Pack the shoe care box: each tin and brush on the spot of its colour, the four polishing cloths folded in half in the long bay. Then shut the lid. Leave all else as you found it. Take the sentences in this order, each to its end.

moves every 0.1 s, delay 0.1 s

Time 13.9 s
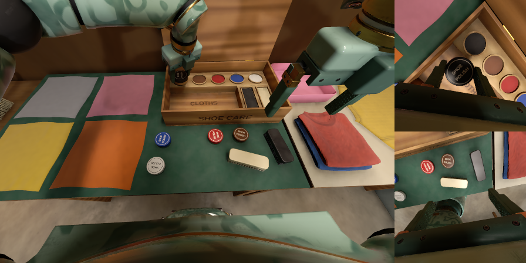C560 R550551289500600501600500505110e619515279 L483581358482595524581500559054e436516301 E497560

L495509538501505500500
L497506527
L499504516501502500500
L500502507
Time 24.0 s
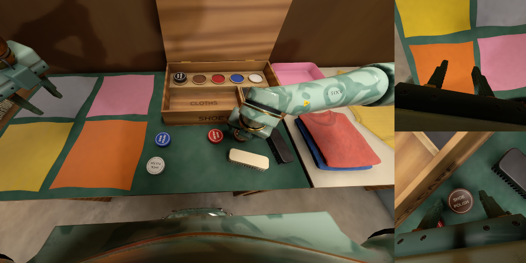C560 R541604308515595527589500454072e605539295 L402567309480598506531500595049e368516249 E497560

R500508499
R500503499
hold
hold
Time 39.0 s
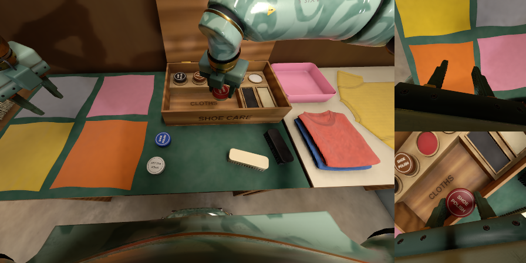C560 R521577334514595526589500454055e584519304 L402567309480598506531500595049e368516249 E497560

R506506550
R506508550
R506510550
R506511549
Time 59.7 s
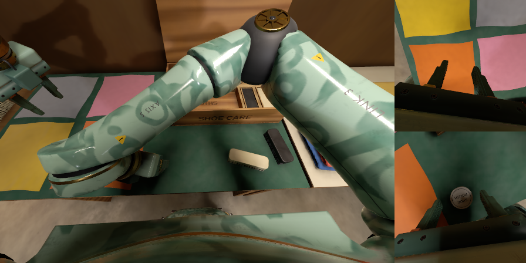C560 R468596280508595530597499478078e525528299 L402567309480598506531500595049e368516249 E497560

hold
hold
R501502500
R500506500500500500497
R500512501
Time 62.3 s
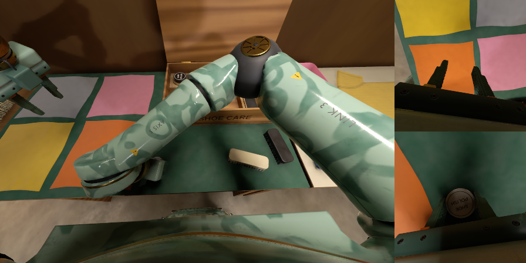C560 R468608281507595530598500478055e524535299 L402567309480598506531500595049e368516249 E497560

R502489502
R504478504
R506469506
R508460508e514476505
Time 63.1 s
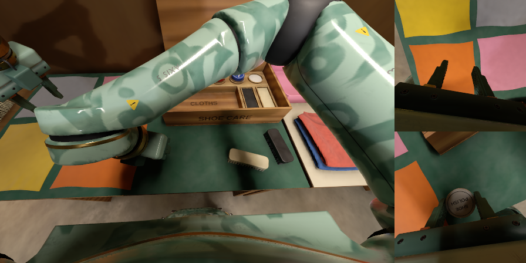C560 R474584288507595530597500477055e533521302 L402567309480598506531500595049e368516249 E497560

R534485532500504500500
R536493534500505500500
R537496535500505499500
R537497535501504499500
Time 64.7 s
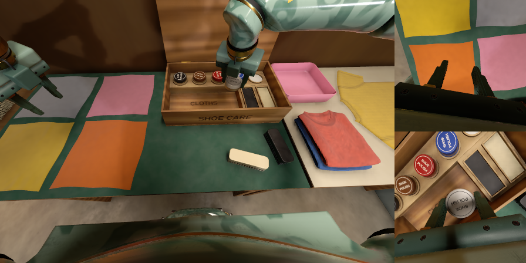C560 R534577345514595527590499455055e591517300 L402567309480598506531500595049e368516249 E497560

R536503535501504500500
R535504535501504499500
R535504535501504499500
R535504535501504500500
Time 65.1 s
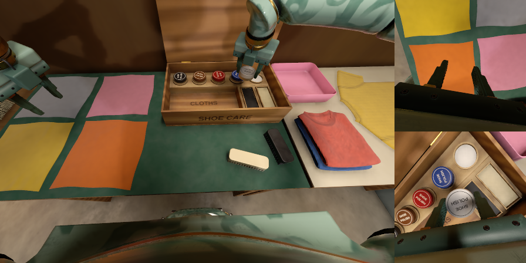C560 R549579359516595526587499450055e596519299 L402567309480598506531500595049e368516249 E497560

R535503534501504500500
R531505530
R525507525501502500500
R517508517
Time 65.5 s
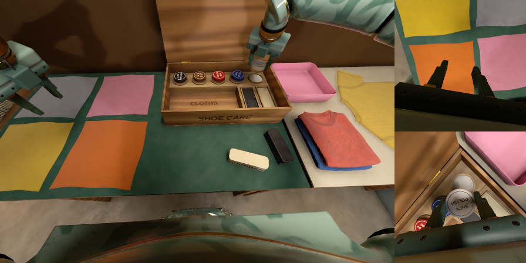C560 R563581373517595525585499447055e596522299 L402567309480598506531500595049e368516249 E497560

R510506509
R504504503
hold
hold
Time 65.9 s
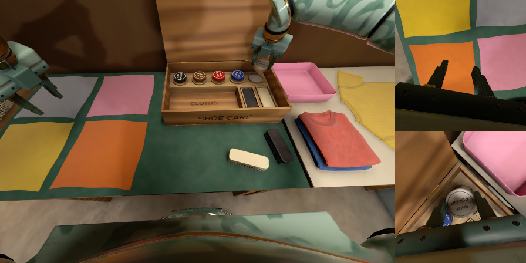C560 R568584376517595526584500446055e595525300 L402567309480598506531500595049e368516249 E497560

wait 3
R500500499
R500501499
R500503499
R500504499
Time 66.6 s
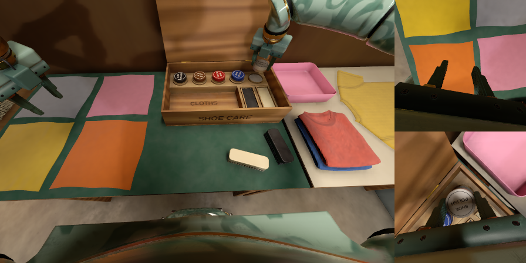C560 R567584376517595526584500446055e595525300 L402567309480598506531500595049e368516249 E497560

R500505499
R501506499
R501506499
R501505500
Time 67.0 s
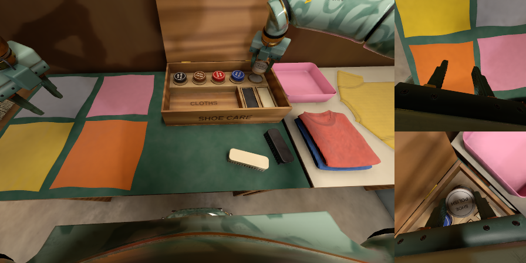C560 R567587376517595526584500446055e595526300 L402567309480598506531500595049e368516249 E497560

R500504500
R500504499
R500505499
R501506499
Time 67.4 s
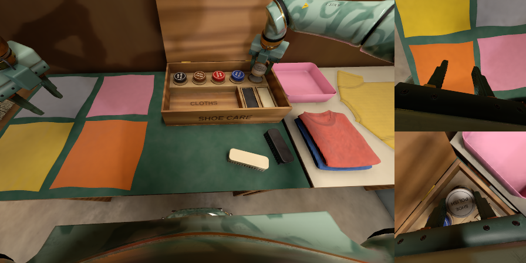C560 R568589376517595526584500446055e595527300 L402567309480598506531500595049e368516249 E497560

R500505499
R500505499
R500505499
R500505500
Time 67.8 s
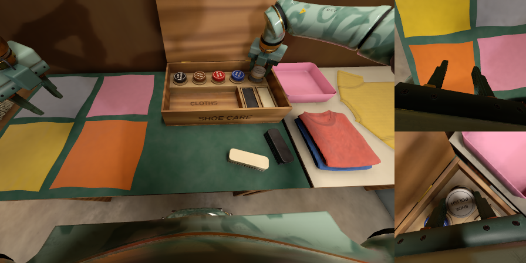C560 R568591376517595526584500446055e595529301 L402567309480598506531500595049e368516249 E497560

R500505500
R500505499
R500505499
R500505499
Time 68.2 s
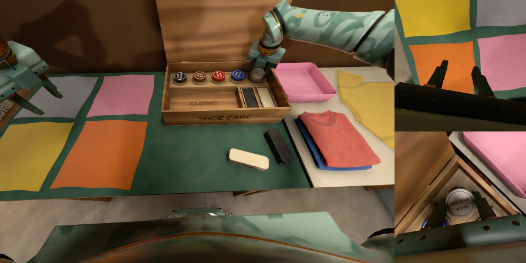C560 R568594376517595526584500446055e595530301 L402567309480598506531500595049e368516249 E497560

R500505499
R500505499
R500505499
R500499500
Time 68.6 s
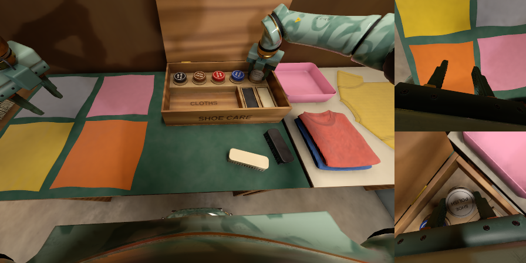C560 R568596376517595527584500446055e595531301 L402567309480598506531500595049e368516249 E497560

hold
hold
hold
hold
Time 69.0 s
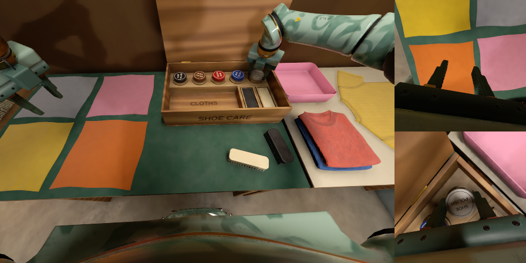C560 R568596376517595526584500446055e595531301 L402567309480598506531500595049e368516249 E497560

hold
R500500499500500500510
R500500499500500500507
hold
hold
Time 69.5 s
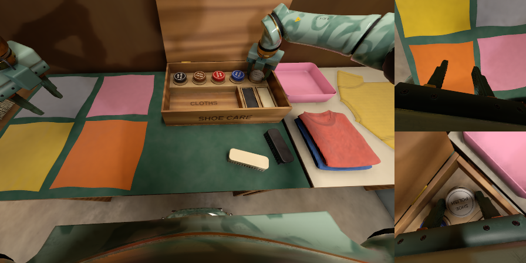C560 R568596376517595526584500446062e595531301 L402567309480598506531500595049e368516249 E497560

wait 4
R501495499
R500488498
R499477497
R499469495
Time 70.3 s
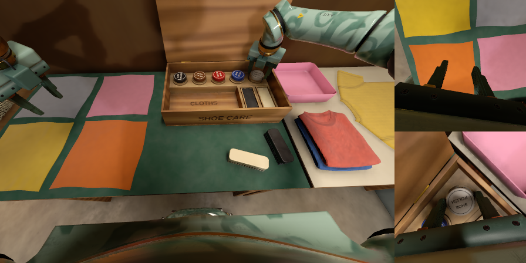C560 R568593376517595526584500446062e595530301 L402567309480598506531500595049e368516249 E497560

R499462488499498500500
R499463478497495500500
R500474464496491501500
R502487454495489501500
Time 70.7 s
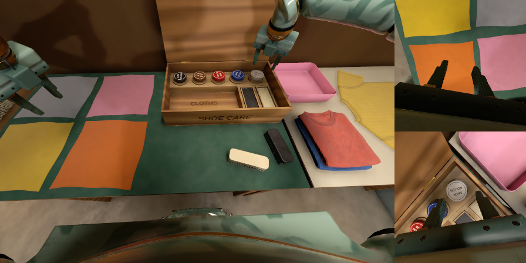C560 R567578369516596525587499450062e599521298 L402567309480598506531500595049e368516249 E497560

R503496449494488501500
R503498448494487502500
R503499448494487502500
R503499447493487502500
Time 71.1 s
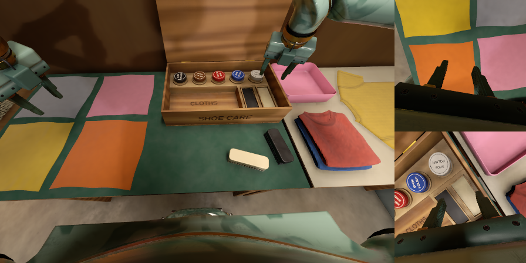C560 R568576349509597521594498466062e612518288 L402567309480598506531500595049e368516249 E497560

R503499447493487501500
R503499448493487501500
R503499447493487501500
R503499447493487502500
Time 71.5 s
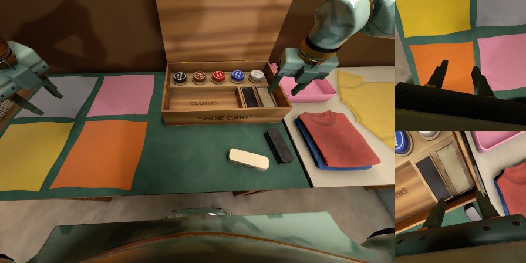C560 R569576328505599514599497484062e622518277 L402567309480598506531500595049e368516249 E497560

R503500447494487502500
R502502449494486501500
R502512453493487501500
R503523460493488501500
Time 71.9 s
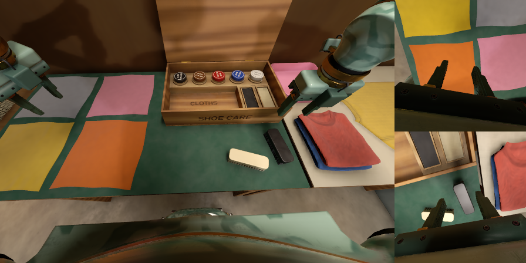C560 R570577307501600507600499504062e630521265 L402567309480598506531500595049e368516249 E497560

R502531472495491500500
R501532484497494500500
R500524493498496500500
R500515496
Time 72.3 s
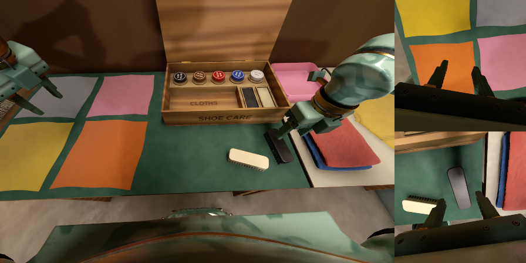C560 R571589297500600500599500516062e633527261 L402567309480598506531500595049e368516249 E497560

R500507498499499500500
hold
hold
hold
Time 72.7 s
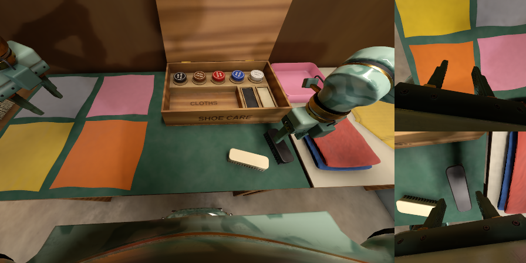C560 R571592296500600499599500517062e633528261 L402567309480598506531500595049e368516249 E497560

R500502500
R500506499
R500513499
R500519498500500500495
R500521498
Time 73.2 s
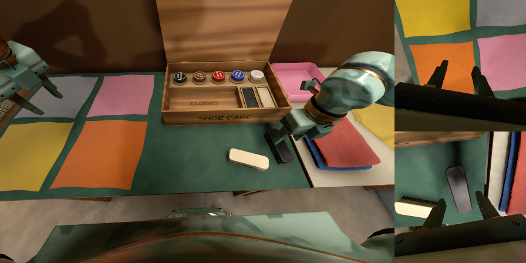C560 R571595296500600499599500517062e633529261 L402567309480598506531500595049e368516249 E497560

R500520499
R500515499
R501510500
hold
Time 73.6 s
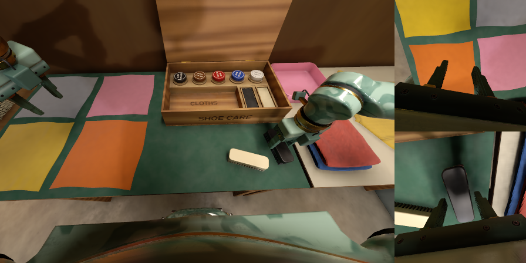C560 R571603295500600499599500517057e632532263 L402567309480598506531500595049e368516249 E497560

R500501500
hold
R500499499501500500487
R500499499
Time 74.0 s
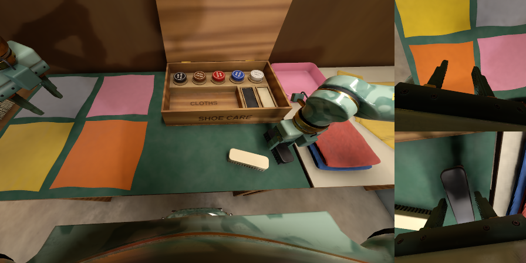C560 R571604296500600499599500517057e632532263 L402567309480598506531500595049e368516249 E497560

hold
hold
R500500500500500500488
hold
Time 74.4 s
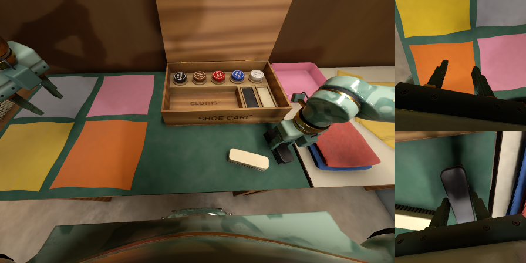C560 R571604296500600500599500517042e632532263 L402567309480598506531500595049e368516249 E497560

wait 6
R500495500
R500488500
R500476500
R500465500e502486495
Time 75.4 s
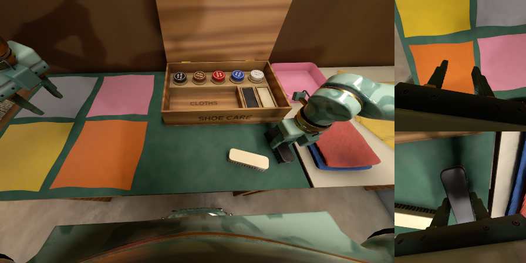C560 R571602296500600500599500517041e633532262 L402567309480598506531500595049e368516249 E497560

R500455501
R500452503
R496457514499501500500
R491467526499502500500
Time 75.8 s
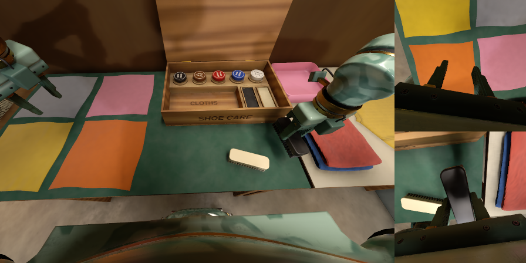C560 R571585296500600500599500517041e633525260 L402567309480598506531500595049e368515249 E497560

R485482538499503500500
R483494545500504500500
R482499549501504500500
R482500550501504500500
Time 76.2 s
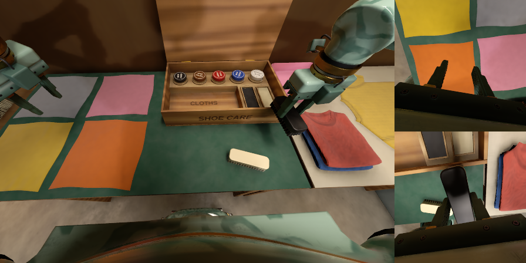C560 R566576310500600498599500513041e626519271 L402567309480598506531500595049e368515249 E497560

R483502550501504500500
R484505549501504500500
R487507544502503500500
R490507538502502500500
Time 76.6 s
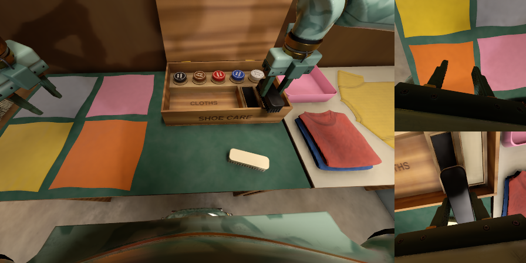C560 R559577331500600498600500507041e614517286 L402567309480598506531500595049e368515249 E497560

R493505527
R496502517501501500500
R498501508
hold
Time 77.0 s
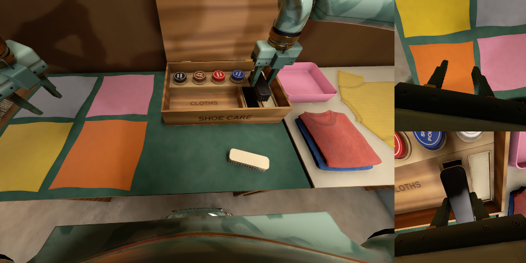C560 R555579343500600499600500505041e606518292 L402567309480598506531500595049e368515249 E497560

hold
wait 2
R501500500
R500502499
R500504499500501500500
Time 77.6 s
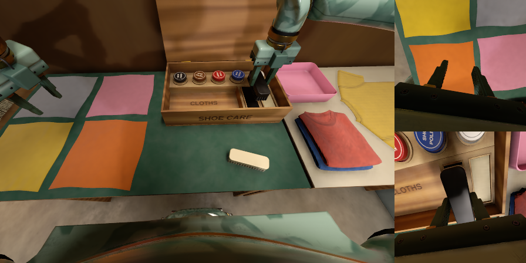C560 R555579344500600500600500505041e606518293 L402567309480598506531500595049e368516249 E497560

R499505499
R500505499
R499505499
R500505499500501500500
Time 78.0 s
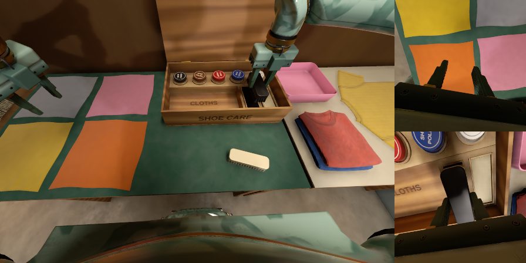C560 R555581344500600500600500504041e606520293 L402567309480598506531500595049e368516249 E497560

R499505499
R499505499
R499505499
R500506499500501500500
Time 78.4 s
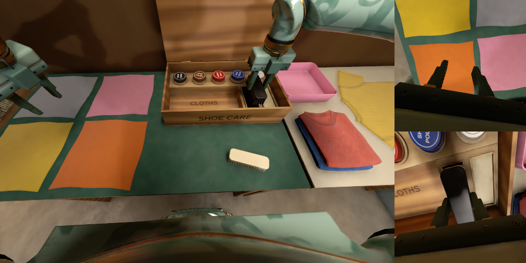C560 R555584344500600500600500503041e605521293 L402567309480598506531500595049e368516249 E497560

R500506498
R500505499
R499504499
R499505499
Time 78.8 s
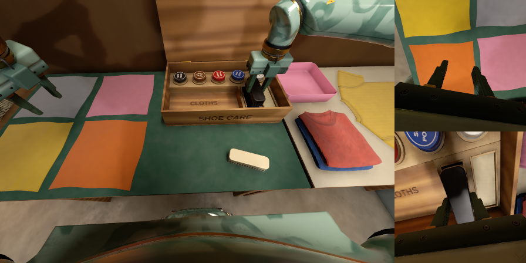C560 R555587343500600499600500502041e606522293 L402567309480598506531500595049e368516249 E497560

R500505499
R500505499
R500505499
R500505500
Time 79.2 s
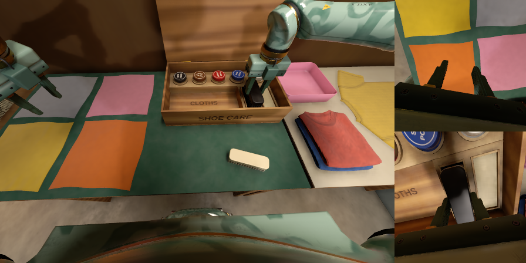C560 R554589343500600499600500502041e606523294 L402567309480598506531500595049e368516249 E497560

R500505500
R500505499
R500505499
R501505499
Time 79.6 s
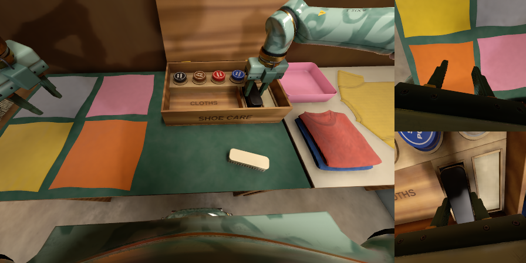C560 R554591343500600499600500502041e605525294 L402567309480598506531500595049e368516249 E497560

R500505500
R500499499
hold
hold
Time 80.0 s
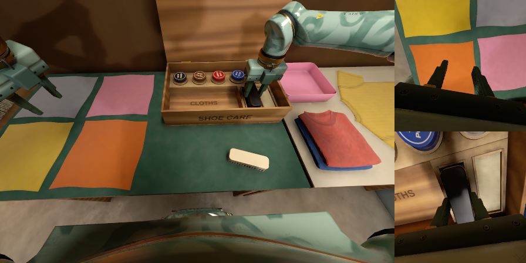C560 R554592343500600500600500502041e605525294 L402567309480598506531500595049e368516249 E497560

hold
hold
hold
R500499500500500500510
R501499500500500500509
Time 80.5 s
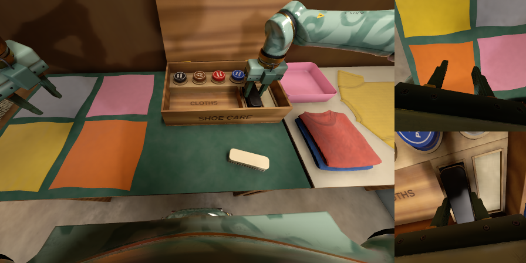C560 R554592343500600500600500502042e606525294 L402567309480598506531500595049e368516249 E497560

hold
hold
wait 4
R500495499
R500488498500500500503
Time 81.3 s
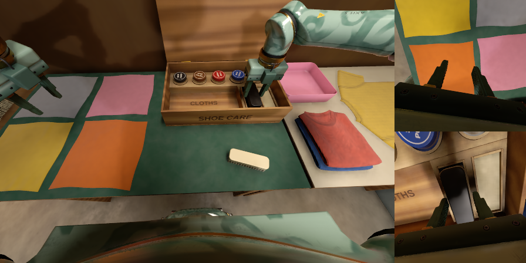C560 R555592343500600500600500502050e606525294 L402567309480598506531500595049e368516249 E497560

R500476498
R500467496500501500500
R499467491501506500500
R497475486501512499500
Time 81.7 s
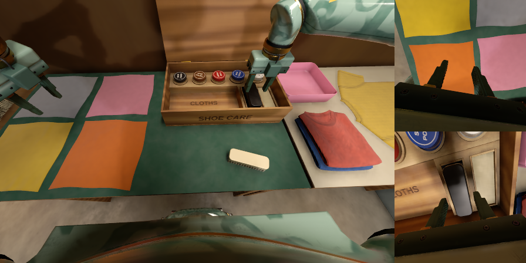C560 R555584342500600500600500502053e606521293 L402567309480598506531500595049e368516249 E497560

R496486482501516498500
R496495481501518498503
R497500481502518499500
R497500481502518499500
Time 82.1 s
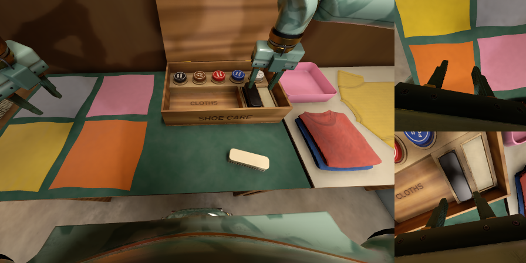C560 R553577336502600502598498481056e608517290 L402567309480598506531500595049e368516249 E497560

R496500481502518499500
R496500481501519498500
R496501480501519498500
R496500481502518499503
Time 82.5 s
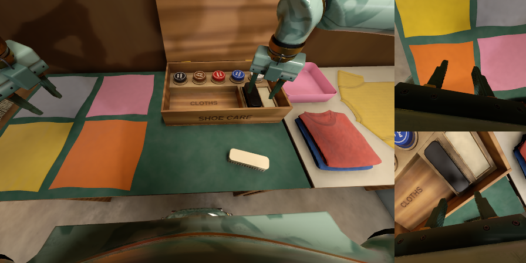C560 R552577328505600504589497455056e611518289 L402567309480598506531500595049e368516249 E497560

R496500480502518499500
R496500480502518499500
R496500481501518498500
R497500481501519498500
